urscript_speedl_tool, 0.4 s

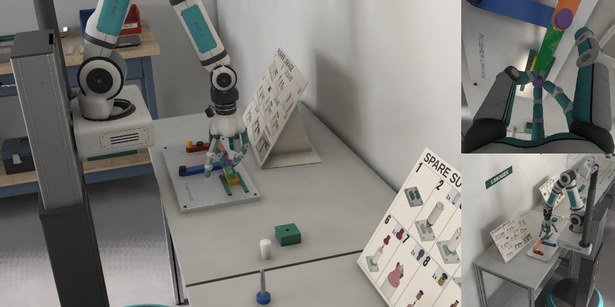R -51 721 1498, 0 100 0, 92 0 -39, 17, tips 0 -16 145, 89 -29 145, 10 14 145, -10 13 146, -89 -29 145. Base. Camera 803, -3 42 91, 100 7 0

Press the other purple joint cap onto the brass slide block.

speedl(in_tool([-0.001, 0.003, 0.057, -0.02, -0.01, 0.00]), a=5)
rq_move(253)
set_thumb([0.000, 0.018, -0.012])
set_index([0.003, -0.003, -0.003])
set_middle([-0.010, -0.014, -0.008])
set_ring([0.012, -0.015, -0.014])
set_little([-0.002, 0.000, -0.003])
set_base([0.000, 0.000, 0.000])
